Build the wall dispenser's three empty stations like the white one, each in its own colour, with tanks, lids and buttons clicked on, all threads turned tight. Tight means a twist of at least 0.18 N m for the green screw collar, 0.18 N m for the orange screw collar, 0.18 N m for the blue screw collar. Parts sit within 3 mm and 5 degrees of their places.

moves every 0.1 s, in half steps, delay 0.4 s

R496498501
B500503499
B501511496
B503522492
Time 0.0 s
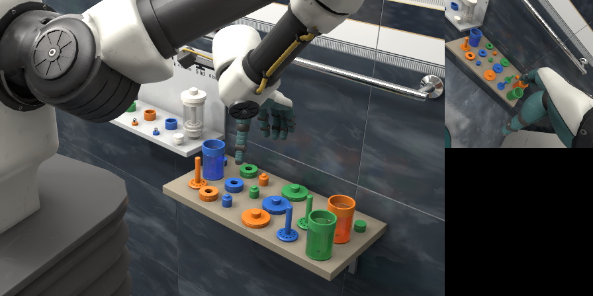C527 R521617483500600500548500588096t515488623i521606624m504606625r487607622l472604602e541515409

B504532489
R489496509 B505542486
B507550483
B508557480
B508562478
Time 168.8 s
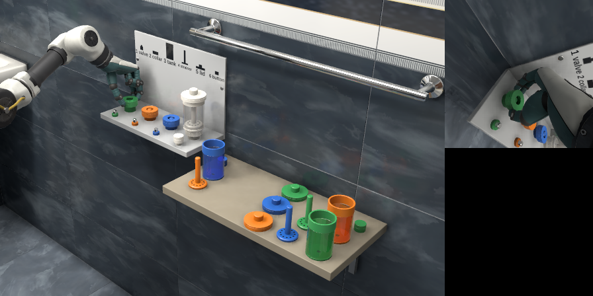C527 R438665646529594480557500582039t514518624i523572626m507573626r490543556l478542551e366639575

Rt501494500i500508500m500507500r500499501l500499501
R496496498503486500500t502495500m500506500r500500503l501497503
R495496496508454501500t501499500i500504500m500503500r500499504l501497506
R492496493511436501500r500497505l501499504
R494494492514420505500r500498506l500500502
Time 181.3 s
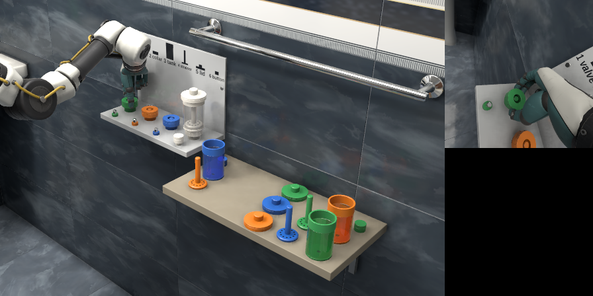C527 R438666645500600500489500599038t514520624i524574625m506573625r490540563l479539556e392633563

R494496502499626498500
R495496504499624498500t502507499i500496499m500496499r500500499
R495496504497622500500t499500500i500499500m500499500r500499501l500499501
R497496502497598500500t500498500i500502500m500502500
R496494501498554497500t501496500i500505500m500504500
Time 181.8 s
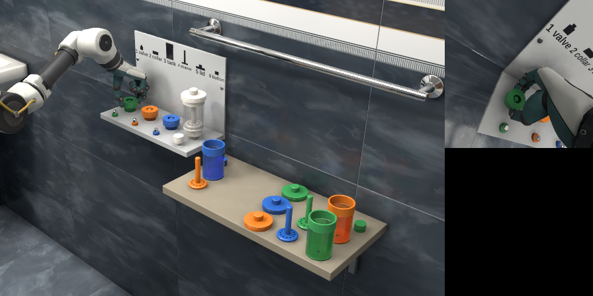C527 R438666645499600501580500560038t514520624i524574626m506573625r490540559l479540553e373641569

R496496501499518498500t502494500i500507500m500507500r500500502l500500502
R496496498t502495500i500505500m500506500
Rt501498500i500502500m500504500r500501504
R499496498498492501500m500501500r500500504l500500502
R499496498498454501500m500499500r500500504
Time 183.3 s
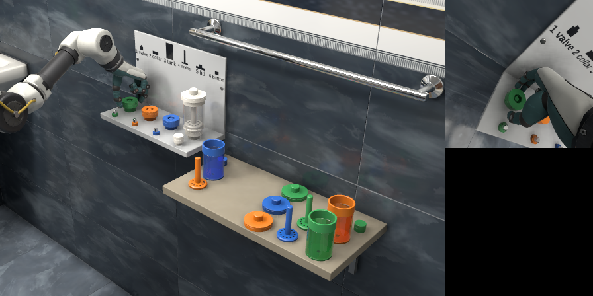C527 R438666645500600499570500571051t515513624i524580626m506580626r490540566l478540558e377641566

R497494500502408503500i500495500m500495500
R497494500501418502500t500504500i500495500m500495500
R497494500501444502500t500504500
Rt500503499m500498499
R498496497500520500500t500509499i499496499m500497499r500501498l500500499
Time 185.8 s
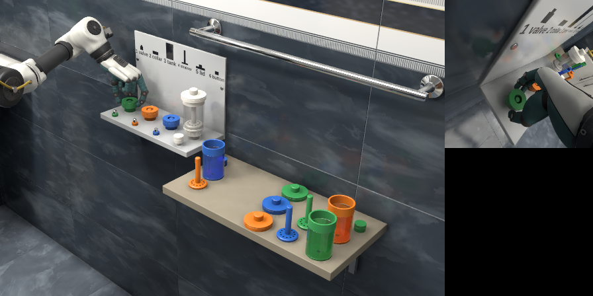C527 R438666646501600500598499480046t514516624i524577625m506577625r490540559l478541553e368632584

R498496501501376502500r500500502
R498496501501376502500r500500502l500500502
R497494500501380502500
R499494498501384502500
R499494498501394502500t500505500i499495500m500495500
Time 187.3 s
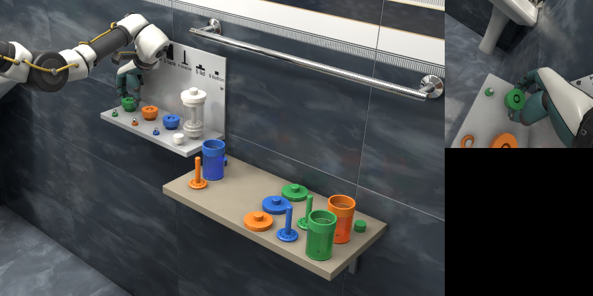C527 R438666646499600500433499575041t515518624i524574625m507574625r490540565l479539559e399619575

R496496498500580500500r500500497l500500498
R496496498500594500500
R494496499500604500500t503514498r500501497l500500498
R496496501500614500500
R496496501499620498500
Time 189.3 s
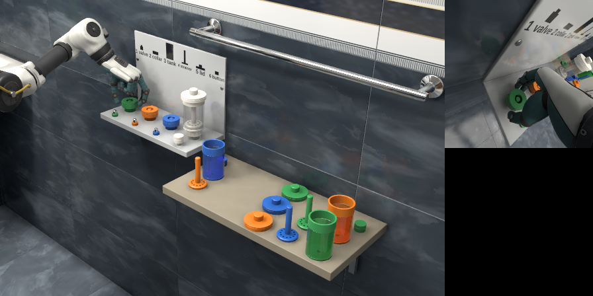C527 R438666646500600500600500502052t514513624i524580625m507580625r490541559l478540554e368635580

R497494500501374502500r500500502
R499494498501380502500r500500502
R500494500501384502500t500501500i500499500m500499500l500501501
R498494501501394502500t500505500i500495500m500495500
R498494501501406502500
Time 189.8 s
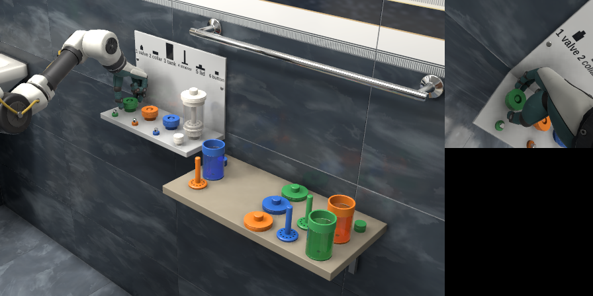C527 R438666645500600499557501582052t515513624i524580625m507581625r490541563l479538558e380640564

R499494498501416502500t500505500i500495500m500495500
R496494498501436502500t500499500i500496500m500495500
R496494498501466502500t500503500i499499500m500499500
R496496498500506500500t500509498i499497499m499498499r500500498l501500498
R498496497500546500500t501516497i499495499m499497498r500500497
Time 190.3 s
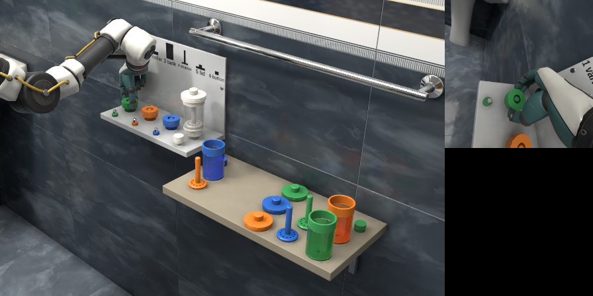C527 R438666646501600500458501591045t515517625i524576625m507577625r490541566l478539559e396627569

R498496497500574500500t501514497m500496498l501500497
R496496498500590500500t502514498i499492499m500494499r500500497
R496496501500602500500t502513498m500493499r500500497l501500498
R494496502500610500500i499491499l500500498
R496496501500618500500m500494499r500500497l500500498
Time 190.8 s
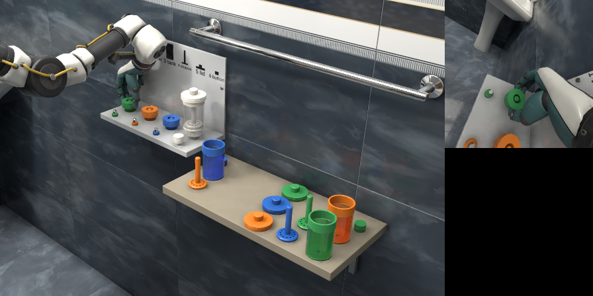C527 R438666645500600500444500583040t514519624i524575625m506574625r490541564l479539558e398623572

R496496501499622498500
R496496501499622498500i499493499r500501497l500501498
R496496501499622498500
R496496501499624498500
R496496501499624498500t502508499i500496499m500497499
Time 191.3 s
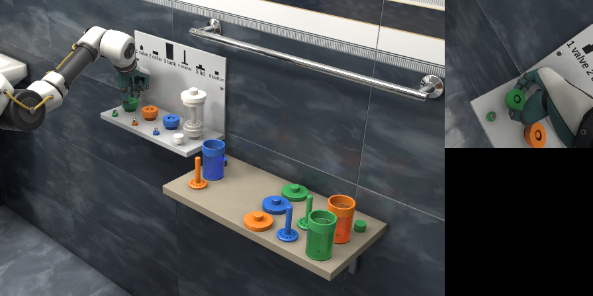C527 R438666645499600500518500598039t514520624i524574625m506573625r490540561l479539555e385639562

R497496502497624500500t500501500i500499500m500499500r500499501l500499501
R497496502497602500500t500498500i500502500m500502500
R496494501497558500500t500496500i500504500m500504500
Rt501495500i500506500m500506500r500500502l500500502
Rt502495500m500505500r500500503
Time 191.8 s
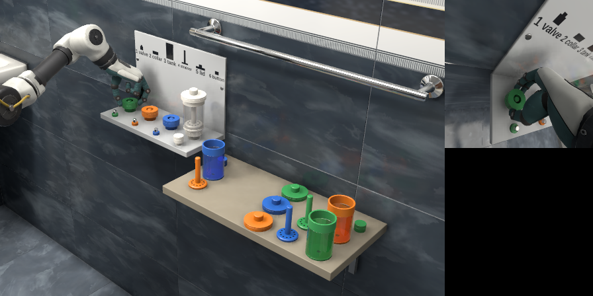C527 R438666645500600501597500523039t514520624i524574625m506573625r490541558l479540553e369638576

R499496498499500498500t502497500i500502500m500503500r500500504
Rt501499500r500500504l500500502
Rr500500504
R497496500r500500502
Rr500500502l501500502
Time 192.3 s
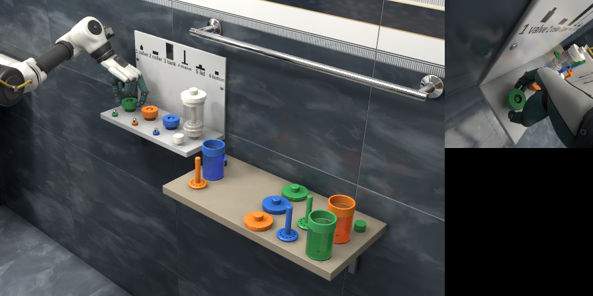C527 R438666646500600500597500477050t514514624i524580625m506579625r491540560l478539555e369631585

R496496498500478500500
R496498498501436502500
R498498497500398500500l500500502
R499496496500382500500
R499494498502376499500
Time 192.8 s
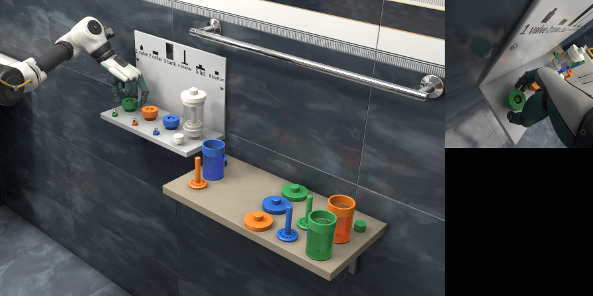C527 R438666646500600500597499477052t515513624i524580625m506580625r491540565l478539557e369631585

R498496501502376499500
R498496501500374500500
R497496500501376502500
R497494500501380502500
R499494498501384502500
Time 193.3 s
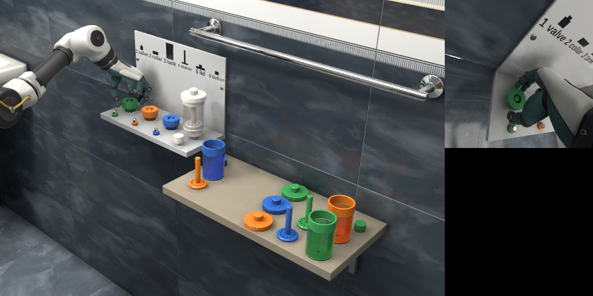C527 R438666645500600499590501544052t515513624i524580625m506580625r491540566l479539560e372640571

R499494498501388502500t500505500i500495500m500495500
R499494498501402502500
R497494500501414502500t500505500i500495500m500495500
R497494500501426502500t500504500i500496500m500495500
R496494498501454502500t500504500
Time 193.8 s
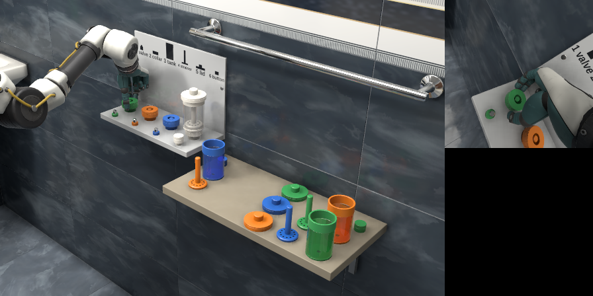C527 R438667646501600499507501600052t515513624i524580625m506580625r491540566l479539560e390635563

R496494498500488500500t500505499m500499499l500500499
R499496498499532498500t500511498i499496499m500497499r500500497l500500497
R496496498500564500500t501515497i499494498m500495498
R496496498500582500500t501513498i499494499l501500497
R496496498500598500500t501514498i499492499m500492499r499500497l501501498
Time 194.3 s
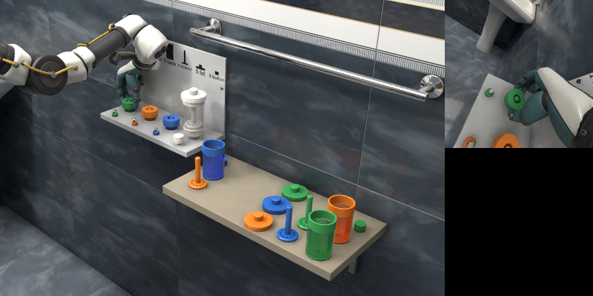C527 R438666646500600500435500576041t515518625i524574626m506574625r491540566l479539560e399619575

R496496501500610500500l501501498
R496496501502618499500r500500497l500500498
R496496501502620499500m500493498r500500497l500500498
R496496501499622498500
R497496500499624498500t503515498r500501497l500501498
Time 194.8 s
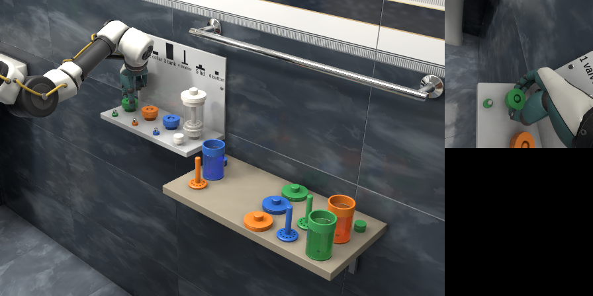C527 R438666645500600499482501598039t514520624i524574625m506574625r490540562l479540556e393632564

R497496500499624498500
R497496500499612498500t506514498l500501498
R497496500499572498500t508512498i498494499r500501499
R497496500499530498500t510509499i498495499m500495499l500501499
Rt510507499i498496499m499496499r499501499
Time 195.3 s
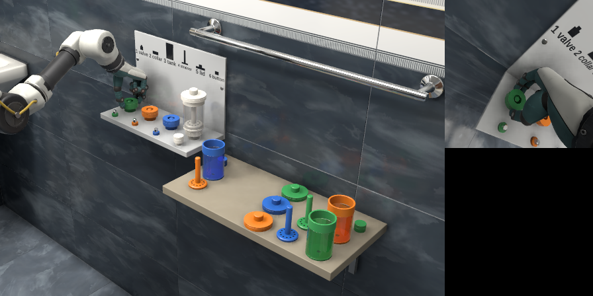C527 R438666646500600501574500567039t512520624i524573625m506574625r490540559l479540553e374641568

Rt509505499i499497499m499497499r499501500
Rr500501501l501499501
R496496501500512500500t511517497i498491499m500492498r500500502l501499502
R497496500500528500500t509532491i498484497m500485495
R497496500500538500500t506541484i497479494m499479492
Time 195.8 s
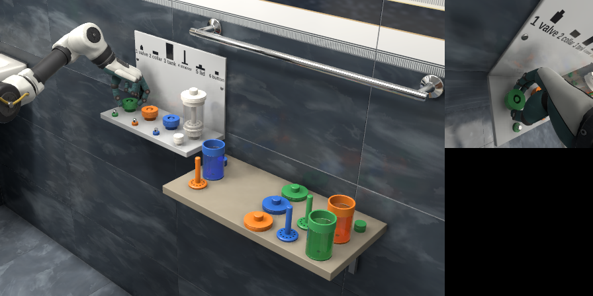C527 R438666645501600500598499521038t510520624i524573625m507574625r490542557l478542551e368638576

R497496500500542500500r500501499l500500499
R498496497500544500500t508541483i497478493m499477491r500501498l500501498
R498496497498544501500t511541484
R498496497498534501500t512538486i496480494m501478492
R498496497500520500500t513532489i496483495m500482494r500501499
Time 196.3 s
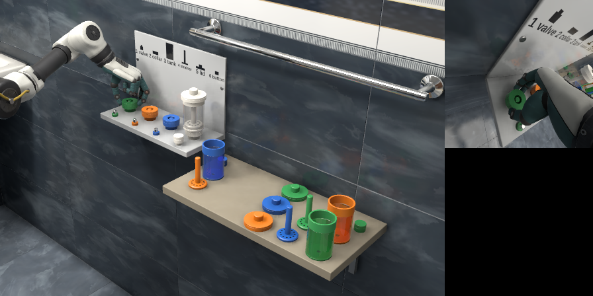C527 R438666646501600500600499510037t515521624i524572626m506574625r490542558l479541553e368636579

Rt514524494i496487497m500486496
Rt514518496i496490498m499489497
Rt512514498i496493499m500491498
Rt507509499i497495499m500494499
R496496495498498501500t500503500i500498500m500498500
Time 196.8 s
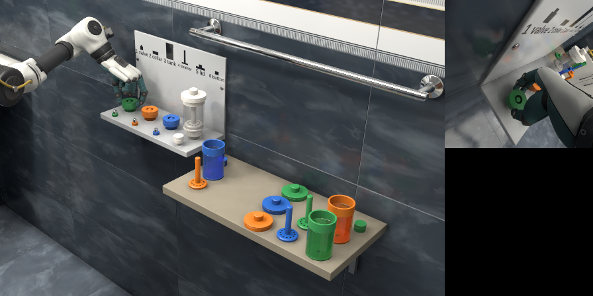C527 R438666646500600500598500479036t510522624i526571625m506574625r490543557l478542551e369631585

R496496495498494501500t498500500i501501500m500501500
Rt498498500i501503500m500503500
R498498497t499495499i500505499m500505499r500500501
Rt502489499i498510499m500510499r500500503l500500503
Rt503493500m500506500r500498506l501498505
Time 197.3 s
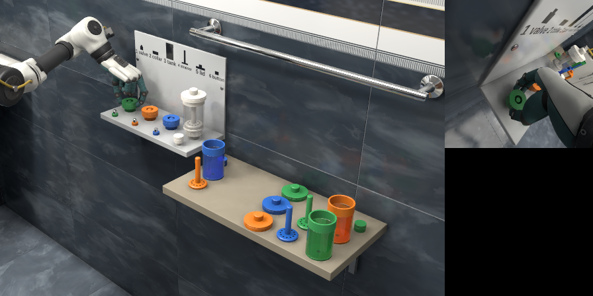C527 R438666646500600500598500479039t513520624i525572626m506575626r490543556l478542551e369631585

Rt503497500i498504500m500501500r500496505l500499503
R499490498t502495500i499506500m500504500r500498505l501498505
R500472493t501495500r500498503l500499504
R505454481r500501503
R519452453r500500502
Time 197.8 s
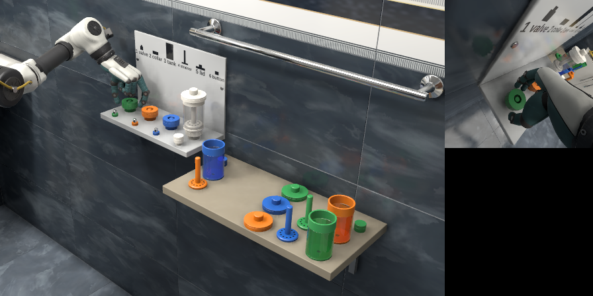C527 R438666646500600500598500480057t513511624i525582625m506584625r490543559l478541553e369631584

R531462426500498500500r500500502l500500501
R543476404500496500500
R546484396
R547490391499498498500
R547490391499498498500
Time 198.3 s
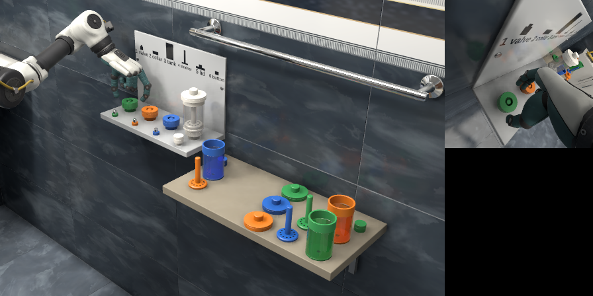C527 R440660642500600500598500480067t515506624i524588625m506588625r490540565l478539559e370632583

R546490392500496500500
R547488393
R551490393500496500500
R555490397
R566494409500496500500
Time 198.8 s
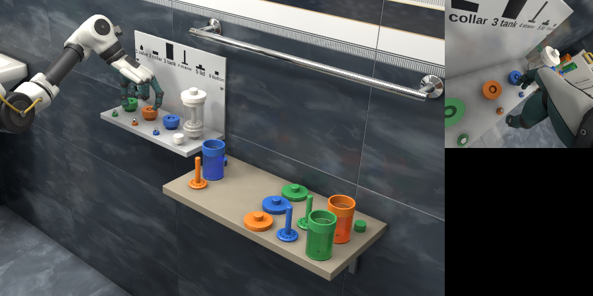C527 R452657616500600500599500483067t515506624i524588625m506588625r490540566l478539559e381641562

R579496422500494500500
R592500439500492500500
R603504454499488498500
R608510470499482498500
R605512482500478500500
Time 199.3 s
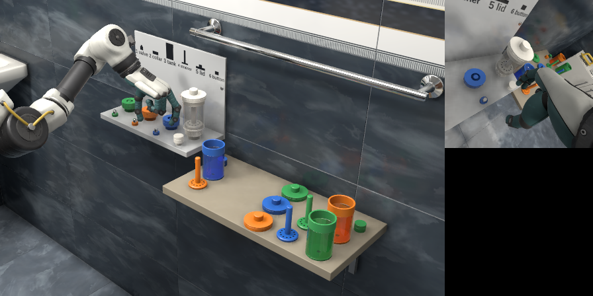C527 R466655591500600500599500486067t515506624i524588625m506588625r490540566l478539559e399637531

R588512490502478499500
R565510496500484497500
R533506500500490497500
R510500503
hold
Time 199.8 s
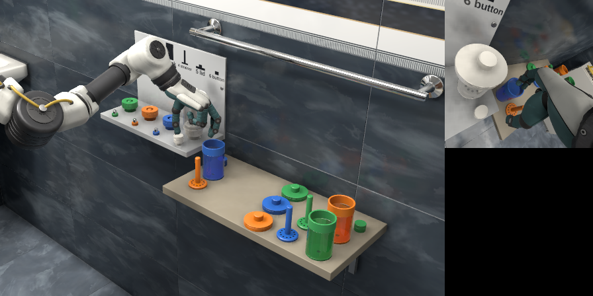C527 R491658580499600500600501499067t515506624i524588625m506588625r490540566l478539559e411624522

hold
R497500500
R497516500
R497532500
R496536501
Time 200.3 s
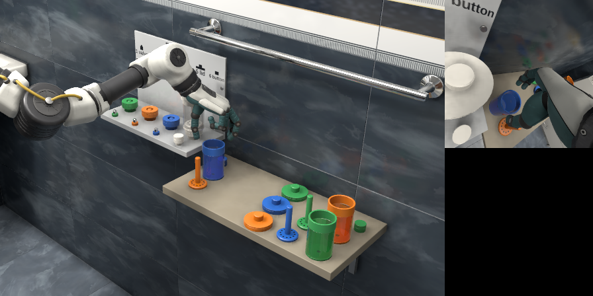C527 R500659579500600500600500507067t515506624i524588625m506588625r490540566l478539559e413622526

R496528501
R497512500
hold
hold
Rt500507500i500493500m500494500
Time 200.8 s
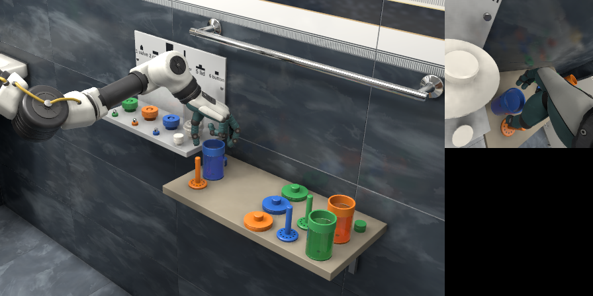C527 R500664579500600500600500507067t515506624i524588625m506588625r490540566l478539559e411624528

Rt500514500i500487500m500488500
R497498500i500487500m500488500
Rt501506500i500497500m500498500
Rt502527495i499489499m500490497r500501498l501500498
Rt505548483i497478495m499480493r500500497
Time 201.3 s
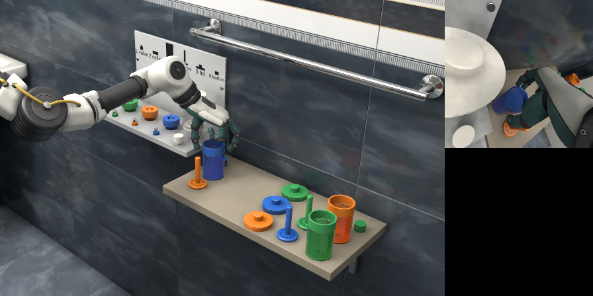C527 R500667580500600500600500507061t515508624i524585625m506585625r490540566l478539559e411625528

Rt507556474i497471492m499473489l501500497
Rt506554475r500500497
Rt507556472i497466490m500468488r500500497l500500498
Rl500500498
Rt505552476i497469492m500471490r500500497l500500498
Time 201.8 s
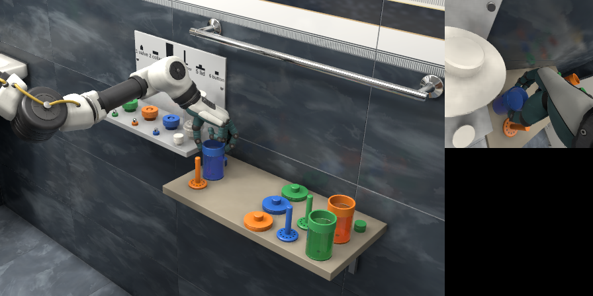C527 R500667580500600500600500507048t515516624i524579625m506580625r490540565l479539558e411625528

Rt504547481i497473494m500475492l501501498
R496488498t503540486i497478495m500479494r500500497l500501498
R493470498t502532491i498482497m500483496r500501497l500501498
R486450498500498500500t501524495i498486498m500487497l500500498
R476434498t500518497i499489499m500489498r499501498l500501498
R470434498500498500500t500520496i498487498m500488498r499501499
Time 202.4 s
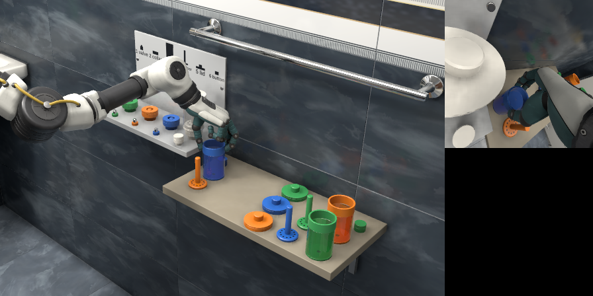C527 R500667580500600500600500507047t515517624i524579625m506580625r491540560l479540554e411625528

R474442495t501530492i498483497m500484496
R481462495498498501500t504545484i498477494m500478493r500502500
R489480499t507556474i497470491m500471489
Rt507558472i497469491m499470489
Rt508558471i496468490m499469488r500501499
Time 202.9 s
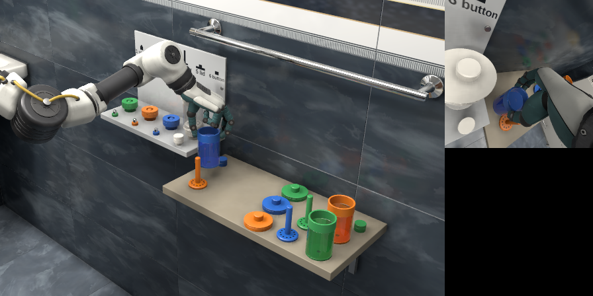C527 R497656579500600500600500508049t515515624i524578625m506579625r490541556l478541551e413621521

Rt507555474i496470491m499470489
R494494499t506549480i496473493m500474491
R478478504500498500500t505542485i496477495m499478493r499501499l500501499
R459460512t504535490i497481496m499482495r499501498
R439442522502496499500t503527494i497485498m499486497l500501498
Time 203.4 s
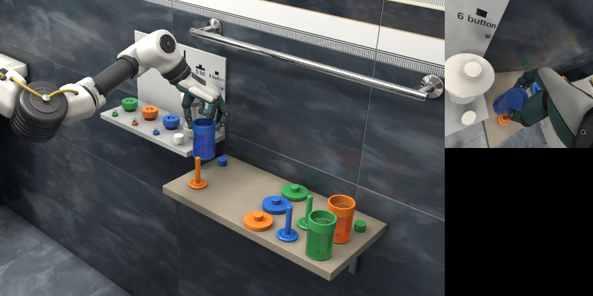C527 R494652579500600500600500509047t514516624i525577625m506579625r490543556l478542551e414619519

R422434530502494499500t502518497i498490499m500490498r500501498l500501499
R417432536500490500500t501513498i498492499m500493499r500500499
R416438545498488501500t502518497i499490498m500490498r500500501l500499501
R423448557500486500500t502530493i498485497m500485496r500499502l501498502
R434464566500486500500t505547483i497476494m500477493r500499503l501498503
